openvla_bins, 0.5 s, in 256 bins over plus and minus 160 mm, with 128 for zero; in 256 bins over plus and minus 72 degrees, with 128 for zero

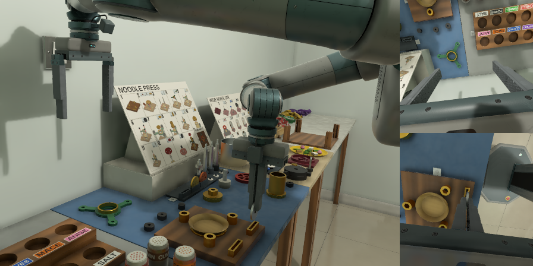R 140 182 837, -5 97 22, 87 15 -47, 4. L -276 -56 800, -5 97 22, -49 17 -85, 128. Base. Camera 449, 5 -97 -22

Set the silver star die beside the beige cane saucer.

127 136 130 128 128 128 1 128 128 128 128 128 128 255 128 128 128
